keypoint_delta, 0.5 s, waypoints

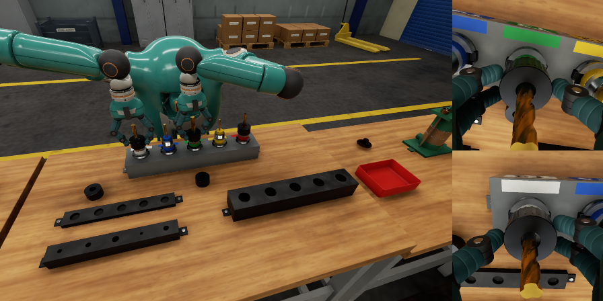R -271 426 565, 0 100 1, 94 -1 35, 44, tips 0 -30 145, 12 31 147, -12 30 147. L -93 425 615, 0 100 0, 92 0 40, 44, tips 0 31 145, 12 -30 147, -12 -31 147. Base. Camera 549, 2 63 78, 100 -3 0

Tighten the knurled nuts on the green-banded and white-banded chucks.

R501500498546501452454500552t500495500i500504500m500505500 L498500500452499548547500452t500505500i500495500m500495500 B500500500
